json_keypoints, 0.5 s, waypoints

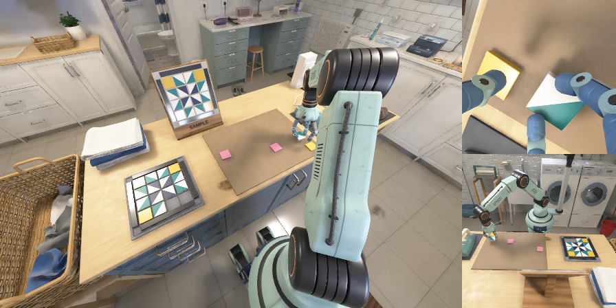R 344 -393 57, -26 1 -97, 96 -6 -26, 47, tips 0 -41 147, 25 11 149, -25 11 149. Base. Camera 41 173 602, 53 -29 -79, -48 -88 0
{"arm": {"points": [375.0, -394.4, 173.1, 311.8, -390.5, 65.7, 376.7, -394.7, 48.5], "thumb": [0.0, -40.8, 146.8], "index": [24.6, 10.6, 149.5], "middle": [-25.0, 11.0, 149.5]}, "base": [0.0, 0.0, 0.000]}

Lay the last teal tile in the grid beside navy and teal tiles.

{"arm": {"points": [369.5, -193.6, 185.3, 313.3, -191.4, 76.1, 364.2, -193.6, 62.5], "thumb": [0.0, -40.6, 146.8], "index": [11.0, 8.3, 145.2], "middle": [-11.4, 8.2, 145.5]}}
